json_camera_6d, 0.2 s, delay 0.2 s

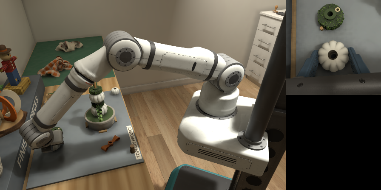R -367 201 867, -13 38 92, 97 -16 20, 55. Base. Camera 668, -2 -83 -55
{"arm": {"position": [-0.367, 0.201, 0.867], "rotation": [-0.219, -0.914, 0.343, 0.967, -0.156, 0.203], "gripper": 0.055}, "base": [0.000, 0.000, 0.000]}

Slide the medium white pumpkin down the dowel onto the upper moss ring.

{"arm": {"position": [-0.364, 0.172, 0.851], "rotation": [-0.219, -0.913, 0.343, 0.967, -0.156, 0.202], "gripper": 0.052}, "base": [0.000, 0.000, 0.000]}
